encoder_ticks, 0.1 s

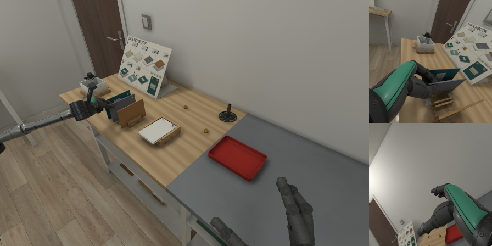R joints 20 31 63 122 97 -63 44, 401 -453 349, 62 78 11, 68 -60 42, 96, tips 15 -12 123, 21 106 124, 4 106 125, -13 107 122, -28 104 102. L joints 84 42 -66 90 18 -81 138, 738 255 107, 77 -19 -61, -24 -97 0, 0, tips 15 -39 124, 24 -53 125, 7 -54 125, -10 -40 62, -21 -40 56. Torso joints 168. Base. Camera 219 -438 638, 68 37 -63, 48 -88 -1
2272,2404,2769,3434,3150,1333,2551,96,15,-12,123,21,106,124,4,106,125,-13,107,122,-28,104,102,3002,2524,1297,3069,2251,1125,3614,0,15,-39,124,24,-53,125,7,-54,125,-10,-40,62,-21,-40,56,168,0,0,2048

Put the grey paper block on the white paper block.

2272,2404,2769,3434,3151,1333,2551,96,15,-12,123,21,106,124,4,106,125,-13,107,122,-28,104,102,3005,2523,1300,3069,2254,1123,3610,0,17,-58,117,21,-43,121,6,-46,121,-10,-40,60,-20,-40,55,168,0,0,2048
